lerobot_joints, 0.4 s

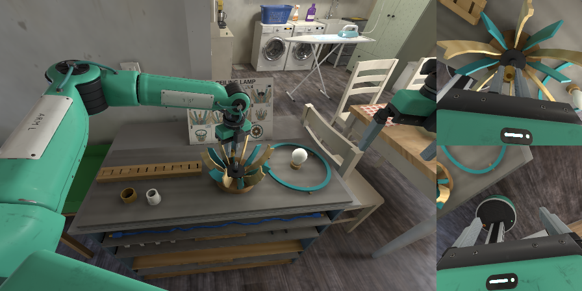R joints 122 56 -101 112 -68 98 -124, 498 -281 338, 0 0 -100, 0 -100 0, 110. L joints 100 27 -105 95 -81 79 -69, 597 85 150, -1 0 -100, 69 -72 0, 20. Torso joints 666. Base. Head 14 42. Camera 137 18 603, 72 18 -67, 24 -97 0
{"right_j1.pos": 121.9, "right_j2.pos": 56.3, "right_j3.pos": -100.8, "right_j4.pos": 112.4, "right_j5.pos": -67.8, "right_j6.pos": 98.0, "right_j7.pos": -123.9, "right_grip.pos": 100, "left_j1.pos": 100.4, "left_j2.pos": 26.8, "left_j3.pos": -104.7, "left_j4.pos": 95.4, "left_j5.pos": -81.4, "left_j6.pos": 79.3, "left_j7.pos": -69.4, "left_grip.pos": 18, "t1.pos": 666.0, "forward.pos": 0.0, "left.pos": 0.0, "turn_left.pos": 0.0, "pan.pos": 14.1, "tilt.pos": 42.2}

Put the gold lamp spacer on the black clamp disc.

{"right_j1.pos": 122.0, "right_j2.pos": 56.3, "right_j3.pos": -100.8, "right_j4.pos": 112.5, "right_j5.pos": -67.8, "right_j6.pos": 98.0, "right_j7.pos": -123.9, "right_grip.pos": 100, "left_j1.pos": 98.6, "left_j2.pos": 24.0, "left_j3.pos": -104.9, "left_j4.pos": 94.5, "left_j5.pos": -82.8, "left_j6.pos": 77.8, "left_j7.pos": -67.3, "left_grip.pos": 0, "t1.pos": 666.1, "forward.pos": 0.0, "left.pos": 0.0, "turn_left.pos": 0.0, "pan.pos": 14.0, "tilt.pos": 42.2}
